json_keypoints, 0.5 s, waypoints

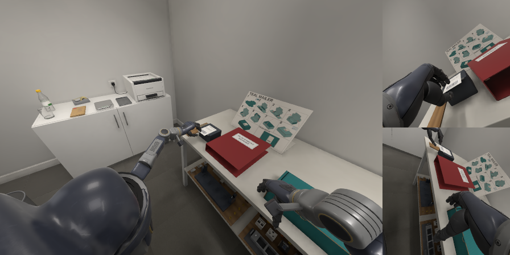R 431 2 931, 0 0 -100, 78 63 0, 92, tips 15 -7 125, 21 100 125, 4 100 125, -12 100 122, -28 101 104. L 645 470 893, 69 -18 -70, -68 17 -72, 21, tips 15 -29 124, 21 -65 125, 4 -66 125, -12 -66 122, -27 -69 109. Base. Head 41 34. Camera 101 60 1388, 63 54 -56, 65 -76 0
{"right": {"points": [431.1, 1.9, 1050.8, 387.9, -32.9, 930.6, 474.8, 37.9, 931.1], "thumb": [15.2, -7.0, 124.6], "index": [20.5, 100.0, 125.1], "middle": [3.9, 100.3, 125.2], "ring": [-12.3, 100.4, 121.8], "little": [-27.9, 100.6, 104.3]}, "left": {"points": [562.1, 491.4, 976.9, 631.4, 473.3, 878.4, 659.3, 466.5, 907.9], "thumb": [15.3, -29.5, 124.4], "index": [21.0, -65.5, 125.3], "middle": [4.2, -66.0, 125.1], "ring": [-12.1, -66.4, 122.0], "little": [-27.0, -68.5, 109.4]}, "base": [0.0, 0.0, 0.000], "head": [0.708, 0.586]}

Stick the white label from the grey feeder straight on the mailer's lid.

{"right": {"points": [431.0, 1.4, 1050.8, 387.8, -33.2, 930.5, 474.5, 37.5, 931.1], "thumb": [15.0, -7.0, 124.6], "index": [21.3, 100.3, 125.2], "middle": [3.9, 100.3, 125.1], "ring": [-12.3, 100.6, 121.8], "little": [-27.8, 100.9, 104.6]}, "left": {"points": [591.8, 483.0, 959.9, 667.8, 463.8, 867.7, 688.2, 458.6, 891.0], "thumb": [15.4, -33.1, 124.2], "index": [21.0, -59.9, 125.3], "middle": [4.2, -59.3, 125.1], "ring": [-12.2, -58.9, 122.1], "little": [-27.0, -62.3, 109.4]}, "base": [0.6, 0.0, 0.000], "head": [0.702, 0.587]}
